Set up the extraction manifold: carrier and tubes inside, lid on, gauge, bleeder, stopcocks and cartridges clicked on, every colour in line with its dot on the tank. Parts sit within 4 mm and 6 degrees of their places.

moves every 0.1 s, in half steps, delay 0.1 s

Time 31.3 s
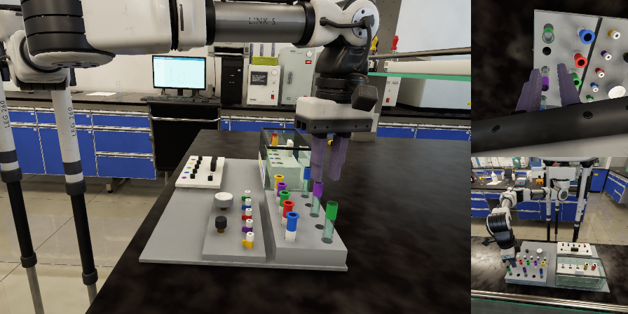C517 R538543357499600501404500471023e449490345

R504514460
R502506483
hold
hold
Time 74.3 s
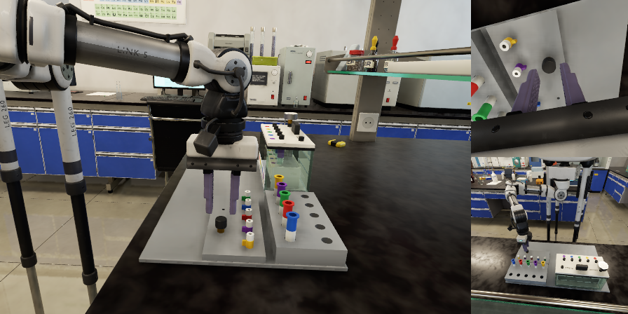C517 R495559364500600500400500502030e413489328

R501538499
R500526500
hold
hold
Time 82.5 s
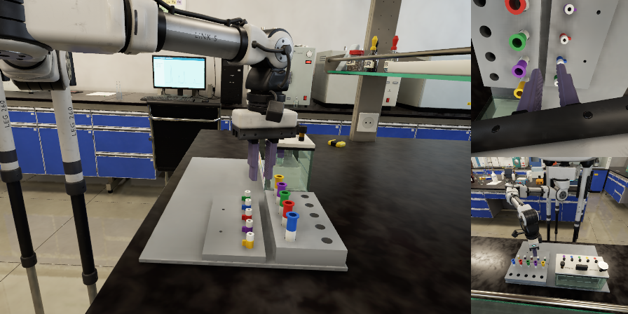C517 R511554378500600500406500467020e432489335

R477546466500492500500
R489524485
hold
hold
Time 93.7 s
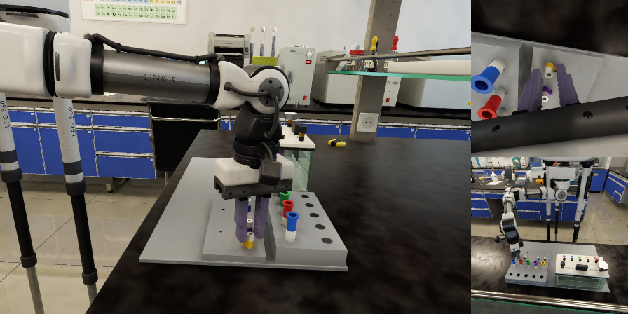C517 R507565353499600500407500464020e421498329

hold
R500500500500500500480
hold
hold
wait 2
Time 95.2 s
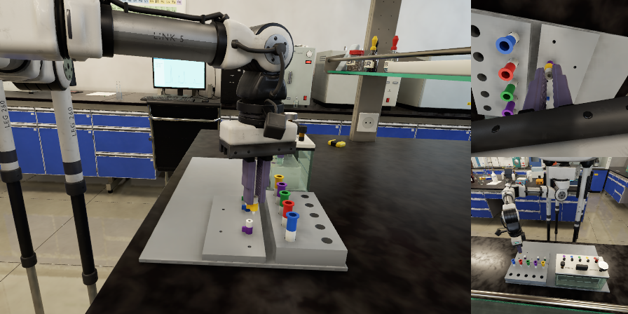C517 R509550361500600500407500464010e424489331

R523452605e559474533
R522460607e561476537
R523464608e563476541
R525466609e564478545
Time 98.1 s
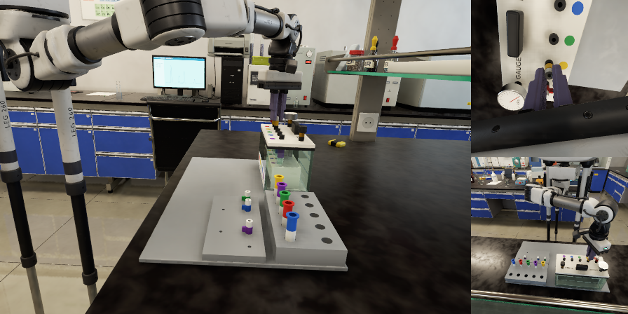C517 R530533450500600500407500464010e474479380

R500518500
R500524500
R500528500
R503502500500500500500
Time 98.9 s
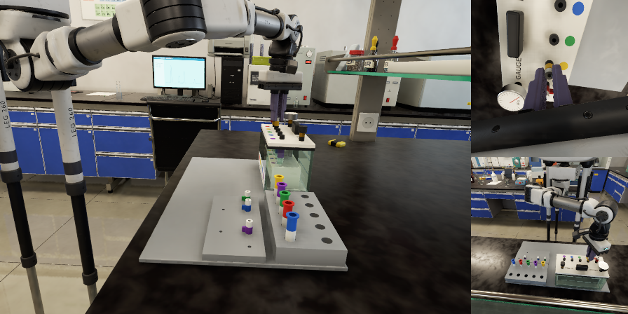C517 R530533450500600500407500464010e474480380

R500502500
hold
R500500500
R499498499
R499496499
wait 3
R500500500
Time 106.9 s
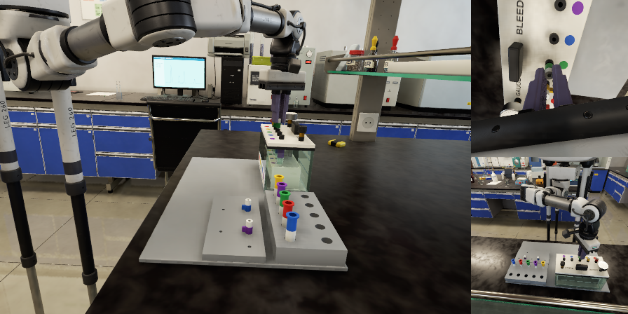C517 R529533441500600500407500464010e471480373

R500518500
R500522500
R500526500
R500530500e501506499
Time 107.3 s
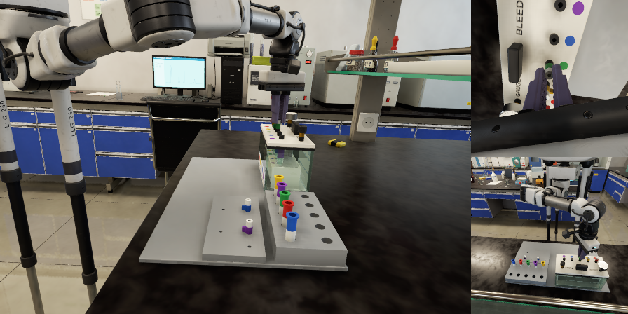C517 R529533441500600500407500464010e471481373

R503502500
hold
hold
hold
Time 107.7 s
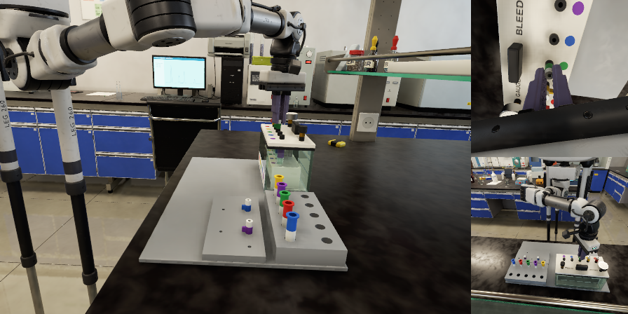C517 R530533441499600500407499464010e471480373

hold
hold
R497500500
R497496500
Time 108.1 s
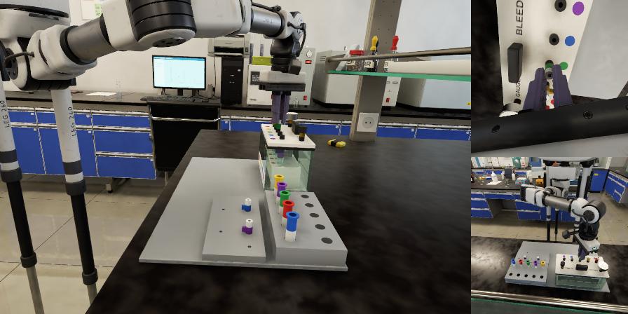C517 R530533441500600500407500464010e471480373

hold
hold
hold
R500500500
R500502500500498500510
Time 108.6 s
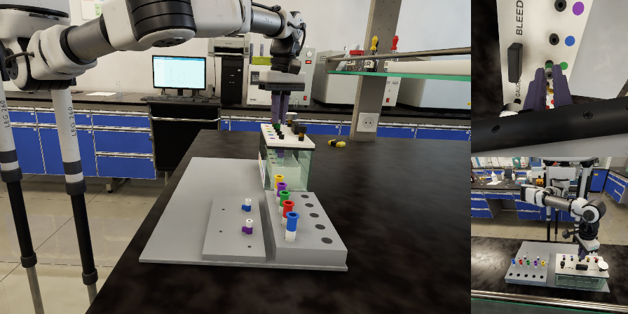C517 R529533441499600500407499464010e471480373

hold
hold
hold
hold
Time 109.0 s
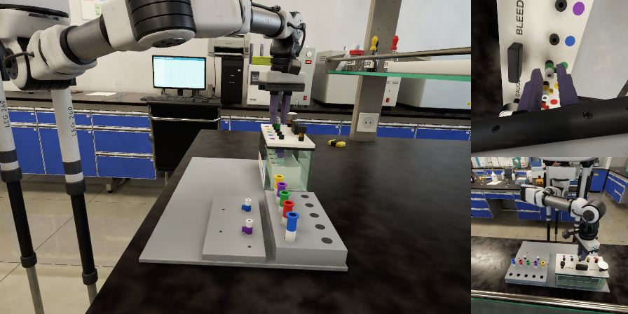C517 R529533441499600500407500463020e471480373

hold
R500496500
R500480500
R498462493
R489454468
R477460439
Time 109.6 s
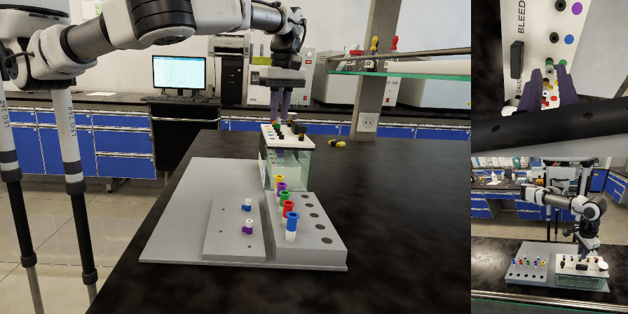C517 R529530440499600500407500463020e470479373

R469486412e452492431
R463514398e441504419
R461538394500502500500e438518416
R464548397e437526421
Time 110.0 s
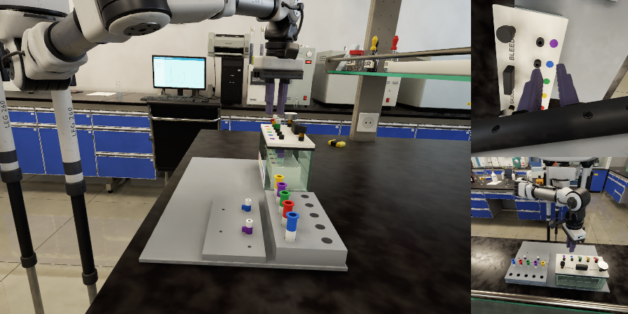C517 R522527422500600500407500463020e458478356

R466558401e437530429
R466562404e435532435
R465568408e437534442
R468572411
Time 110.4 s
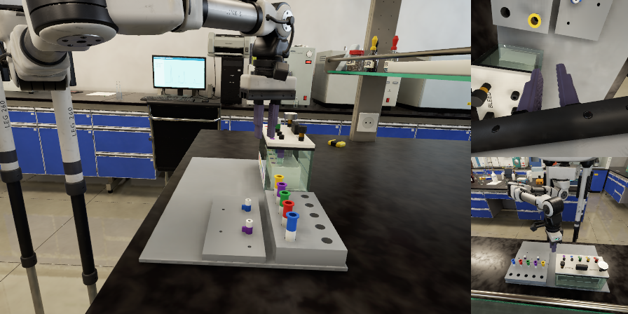C517 R515539402500600501407500464020e445485343

R471578419
R473580429
R481570450e466532477
R490554472
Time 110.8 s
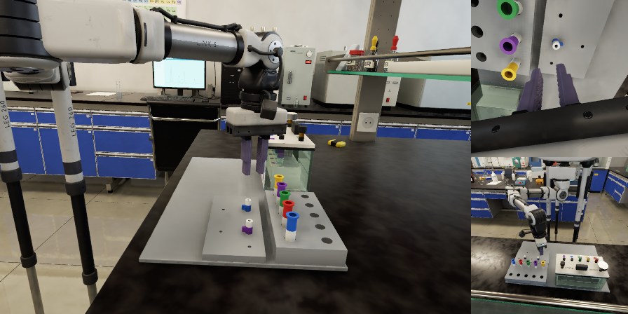C517 R509555387500600501407500464020e434494335

R497530489
hold
R500500500
hold
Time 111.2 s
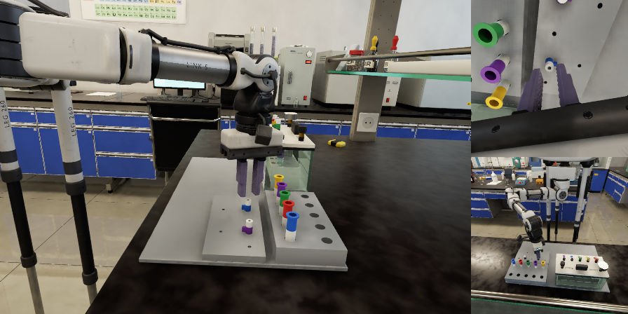C517 R508560384500600500407500464020e434495334

hold
R500514500
R500526500
R500530500
R500520500
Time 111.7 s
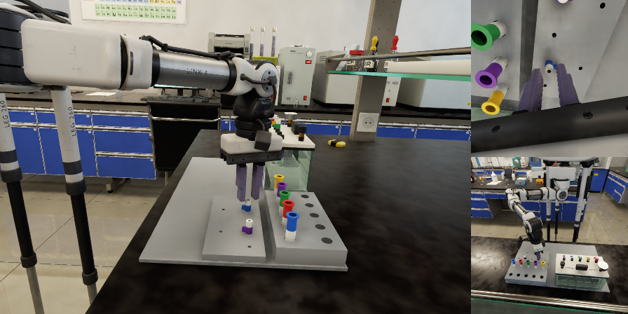C517 R508563384499600500407500464020e434497334

R500510500
hold
hold
R500500500500500500480
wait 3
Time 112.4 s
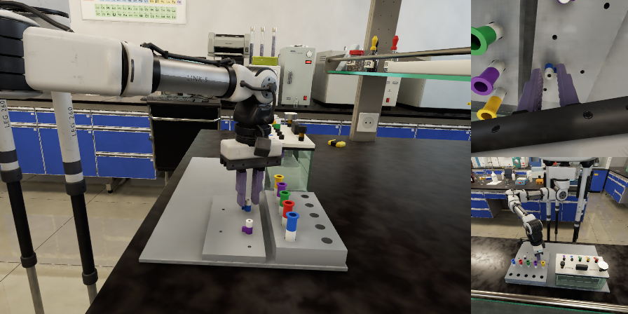C517 R508565384500600500407500464020e434498334

hold
hold
R500492500
R500474500
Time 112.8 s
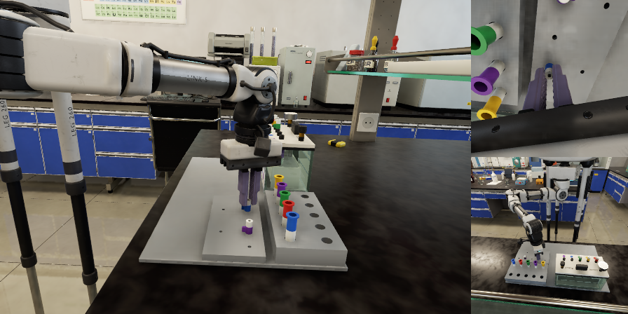C517 R508565384499600500407500464010e434498334

R503450506e500468503
R506426514e510458509
R513410528e522452517
R519408542e532454524
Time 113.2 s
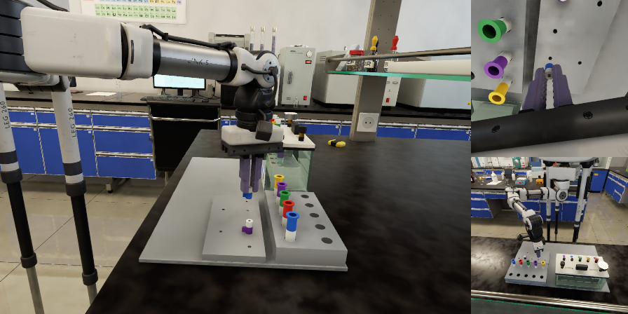C517 R509556385500600500407500464010e434493335

R524416557e543454534
R529424570
R533434579
R538446586
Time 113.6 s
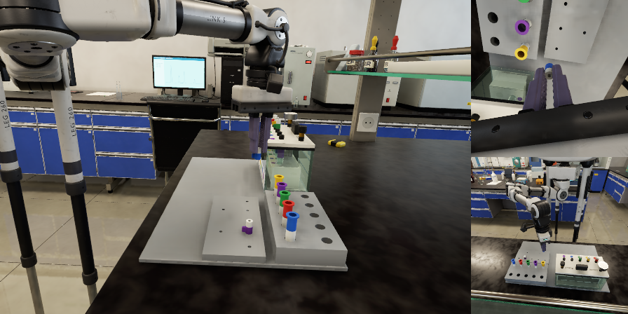C517 R514537398500600500407500464010e446483344

R539456590e567474564
R541466594e564474569
R541476594e563484571
R541486592e560496571
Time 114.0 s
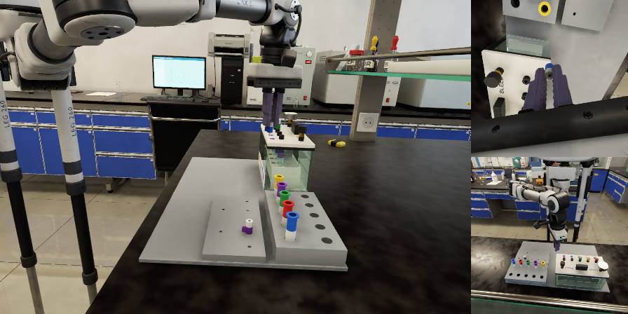C517 R523528416499600500407499464010e459478357

R535500578e548496563
R524514554e533504544
R511516529
R505508513
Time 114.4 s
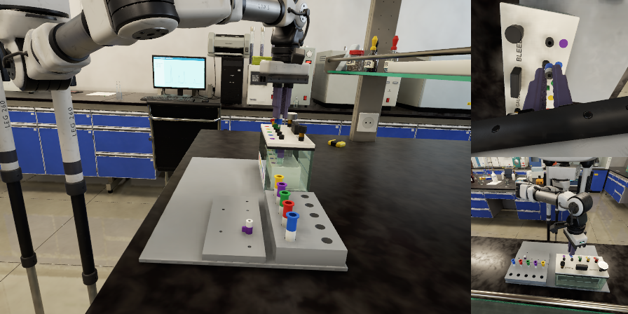C517 R529528430499600500407499464010e466478366

hold
R501500499
hold
hold
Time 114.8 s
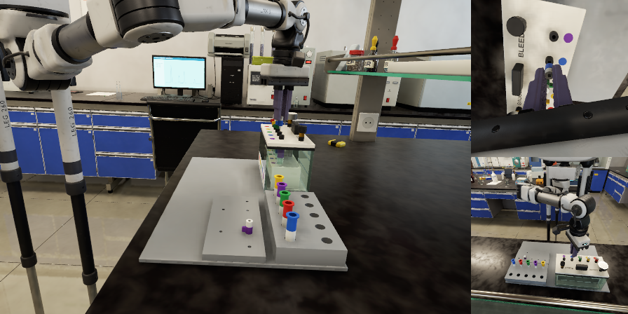C517 R529529431500600500407500464010e467479367

hold
R500502500
R500508500
R500512500
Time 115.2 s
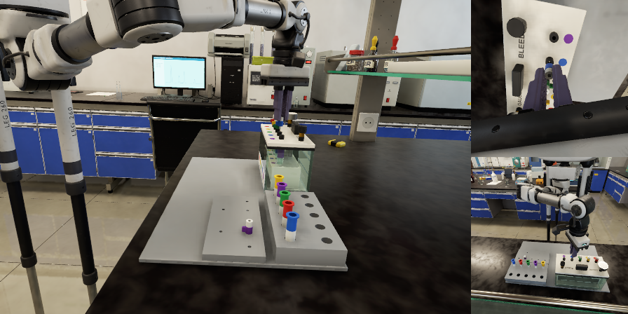C517 R529530431500600500407500464010e467479367

R499512501
R499512501
R500512500
R500512500
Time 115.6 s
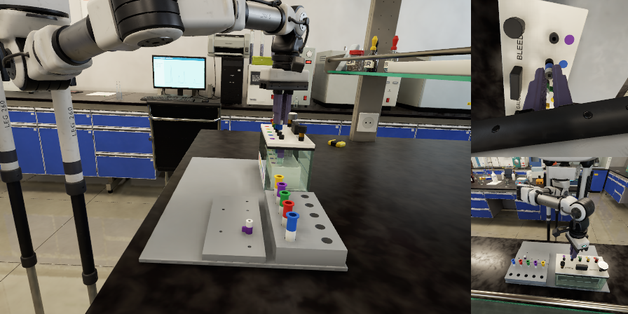C517 R529532431500600500407500464010e467480367

R500512500
R500516500
R499520499
R500524500
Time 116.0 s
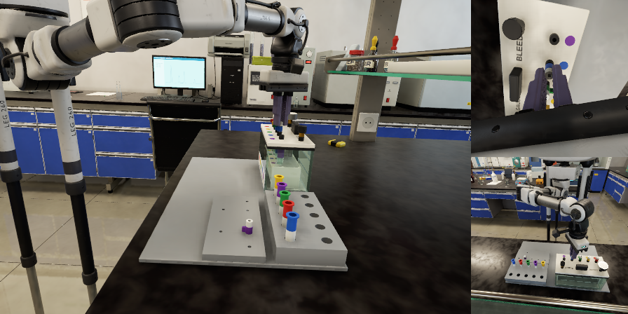C517 R529533431500600500407501464010e467481366

R500528500
R500534500
R501502499
hold
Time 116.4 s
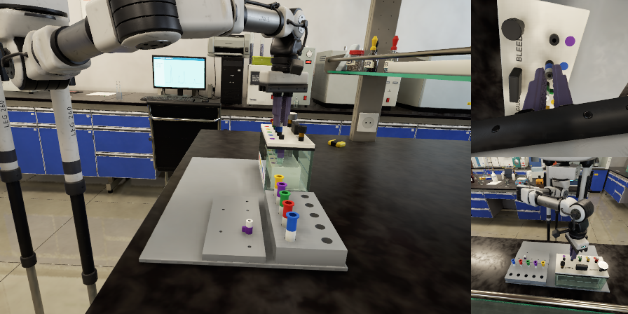C517 R529533431500600500407500464010e467482366

hold
R499500501
hold
hold
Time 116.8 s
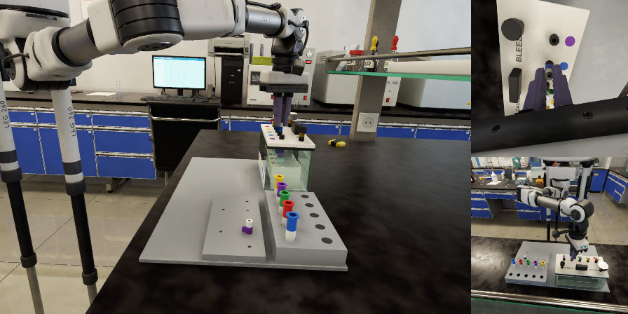C517 R529533431500600500407500464010e467482366

R500498500
R500496500
R500494500
hold
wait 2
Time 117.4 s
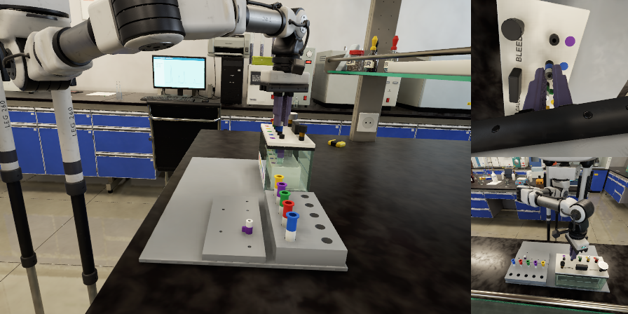C517 R529533431499600500407500464010e467482367

R500500500
R500502500500498500510
hold
R497500500500500500500
hold
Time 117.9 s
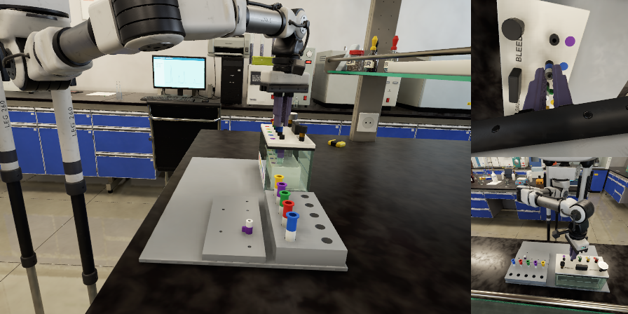C517 R529533431500600500407500463016e467482367

R500498500
R501482499
R498464493
R490458472e481474482
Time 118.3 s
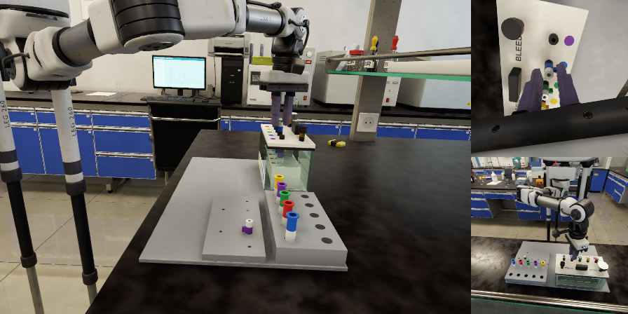C517 R529532431499600500407499463020e467482367

R483466444e467476465
R475488418e454494441
R470514402e445510430
R470534397e442522428
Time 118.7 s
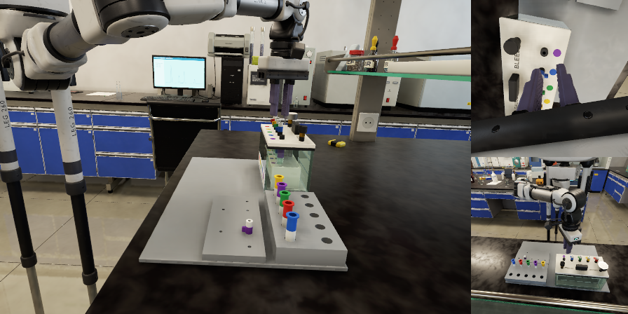C517 R525526419500600500407500464020e458479356

R470544399e438524432
R470550402e438526438
R470554402e438530443
R472556404e437530448
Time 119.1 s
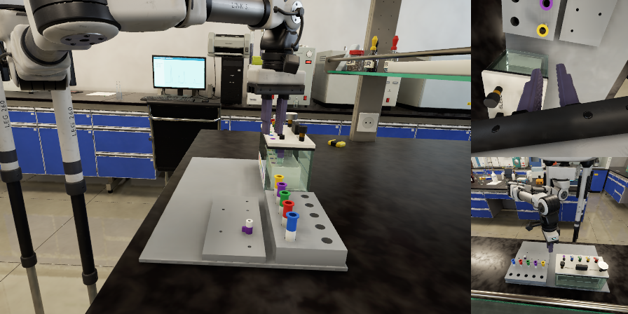C517 R519535398500600500407500463020e445484343

R472558406
R472560409
R472562409
R472564412e441530467
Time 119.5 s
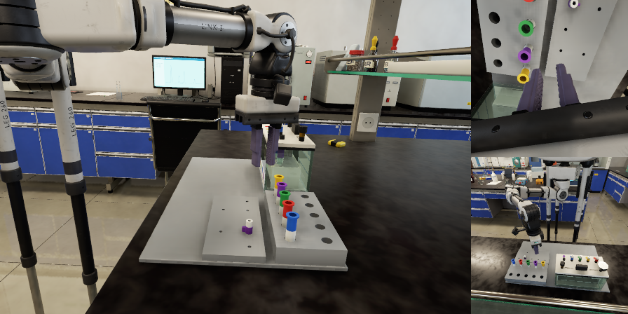C517 R514545382500600500407500463020e436490336

R475560420
R483550438
R488538459
R495522479
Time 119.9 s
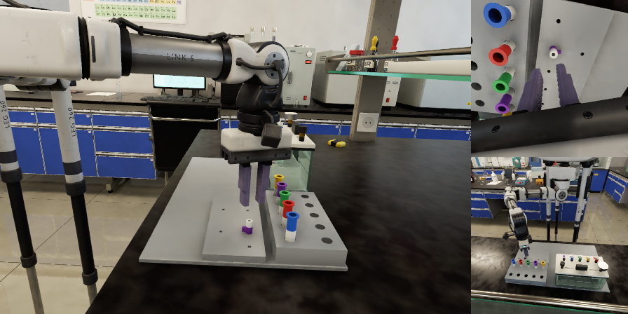C517 R508558365499600500407499463020e425497331

hold
hold
hold
R500514500
R500526500
